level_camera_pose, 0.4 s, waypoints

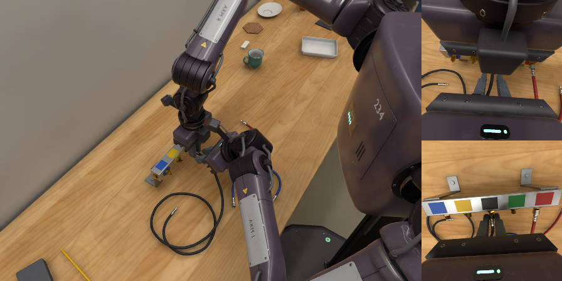R -48 756 571, 0 100 0, 56 0 83, 12. L -25 758 554, -59 71 40, 56 0 83, 22. Base. Camera 846, 0 78 63, 100 0 0
R488689393500600500556500583012 L494690388441571540556500583022 B500500500

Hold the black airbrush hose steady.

R488689393500600500556500583000 L494689388441571540556500583000
